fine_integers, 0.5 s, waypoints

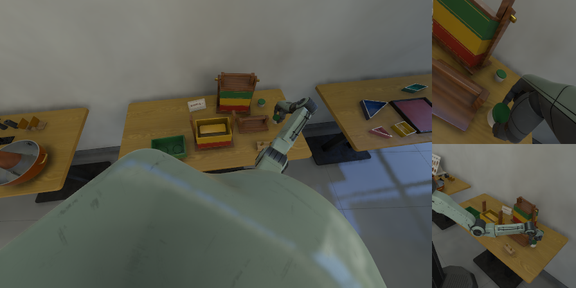R 779 152 828, 0 0 -100, 68 74 0, 28, tips 20 23 148, 20 88 150, 8 52 78, -14 50 70. Head 43 63. Camera 77 43 1579, 34 31 -89, 68 -73 0
77882,15235,82772,11420,29247,-21,2818,1974,2270,14840,2028,8757,15004,786,5239,7784,-1382,4995,6957,7487,10909

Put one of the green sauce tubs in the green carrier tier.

77879,15244,86372,11309,29323,-37,1345,2079,3860,14567,2201,7243,14723,785,5288,7667,-1380,5032,6859,7479,10909
